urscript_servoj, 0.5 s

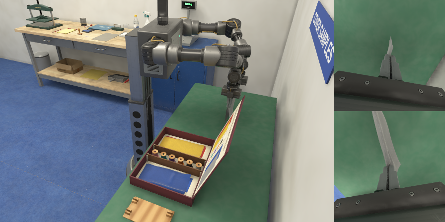R joints 97 8 -116 96 -64 4 98, 501 -77 971, 0 0 -100, 98 -18 0, 2. L joints 94 12 -112 89 -69 4 67, 536 108 972, 0 0 -100, 98 -17 0, 2. Torso joints 840. Base. Camera 469 -1369 1752, -23 80 -56, 96 28 0
servoj([1.6877, 0.1350, -2.0308, 1.6698, -1.1168, 0.0772, 1.7091]) # right
rq_move(250) # right
servoj([1.6430, 0.2018, -1.9628, 1.5526, -1.1974, 0.0766, 1.1765]) # left
rq_move(251) # left
set_torso([0.840])
set_base([0.000, 0.000, 0.0000])

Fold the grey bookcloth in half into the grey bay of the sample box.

servoj([1.7172, 0.1474, -1.9499, 1.8734, -1.1868, 0.0425, 2.0178]) # right
rq_move(245) # right
servoj([1.6952, 0.2349, -1.9345, 1.6968, -1.2246, 0.0847, 1.1444]) # left
rq_move(249) # left
set_base([0.000, 0.000, 0.0002])
